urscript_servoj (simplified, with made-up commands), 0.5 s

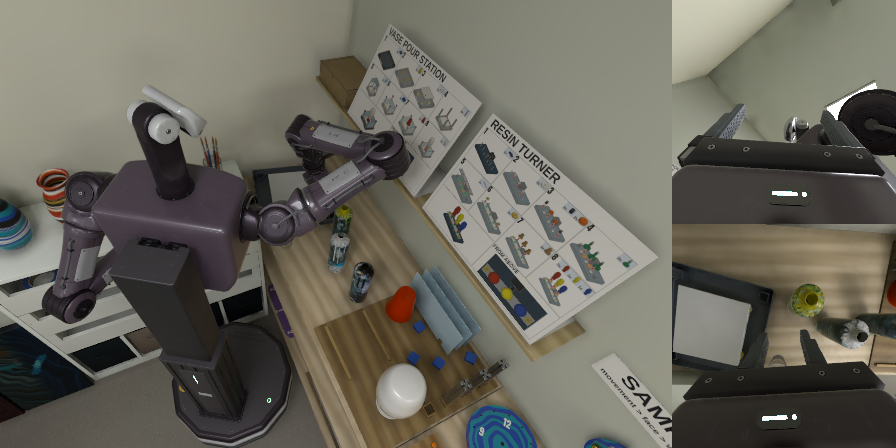R joints 138 52 -134 129 -81 7 26, 405 -293 249, 14 -25 -96, -76 -65 6, 46. L joints -43 13 -13 135 8 90 99, 231 185 429, 0 0 100, -95 32 0, 110. Torso joints 826. Base. Camera -478 -369 1174, 63 1 -78, 13 -99 9
right: servoj([2.4139, 0.9056, -2.3420, 2.2437, -1.4060, 0.1143, 0.4473])
right: rq_move(149)
left: servoj([-0.7534, 0.2197, -0.2252, 2.3579, 0.1368, 1.5666, 1.7219])
left: rq_move(0)
set_torso([0.826])
set_base([0.000, 0.000, 0.0000])

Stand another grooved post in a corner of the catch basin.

right: servoj([2.4141, 0.9051, -2.3414, 2.2448, -1.4063, 0.1144, 0.4487])
left: servoj([-0.7548, 0.2188, -0.2244, 2.3583, 0.1368, 1.5674, 1.7231])
set_base([-0.016, -0.016, -0.2960])
